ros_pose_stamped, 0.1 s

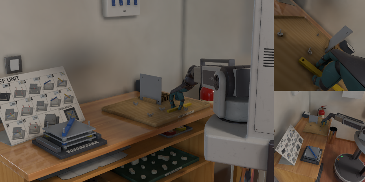R 506 -536 24, 0 0 -100, 95 -32 0, 28, tips 15 26 122, 24 69 123, 6 69 123, -8 32 78, -18 32 70. Base. Camera -170 1301 627, 43 -87 -25, -90 -44 -1
pose: {position: {x: 0.5064, y: -0.5364, z: 0.0242}, orientation: {x: 0.811, y: 0.585, z: -0.001, w: 0.001}}
gripper: {position: 0.0278}
thumb: {thumb_x: 0.0152, thumb_y: 0.0261, thumb_z: 0.1220}
index: {index_x: 0.0237, index_y: 0.0690, index_z: 0.1231}
middle: {middle_x: 0.0059, middle_y: 0.0688, middle_z: 0.1231}
ring: {ring_x: -0.0084, ring_y: 0.0315, ring_z: 0.0782}
little: {little_x: -0.0181, little_y: 0.0319, little_z: 0.0703}
base: {forward: 0.0000, left: 0.0000, turn_left: 0.000}

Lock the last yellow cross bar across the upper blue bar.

pose: {position: {x: 0.5062, y: -0.5365, z: 0.0239}, orientation: {x: 0.811, y: 0.584, z: -0.001, w: 0.001}}
gripper: {position: 0.0263}
thumb: {thumb_x: 0.0152, thumb_y: 0.0280, thumb_z: 0.1220}
index: {index_x: 0.0237, index_y: 0.0670, index_z: 0.1231}
middle: {middle_x: 0.0059, middle_y: 0.0668, middle_z: 0.1231}
ring: {ring_x: -0.0088, ring_y: 0.0312, ring_z: 0.0773}
little: {little_x: -0.0176, little_y: 0.0322, little_z: 0.0705}
base: {forward: -0.0001, left: 0.0000, turn_left: 0.000}
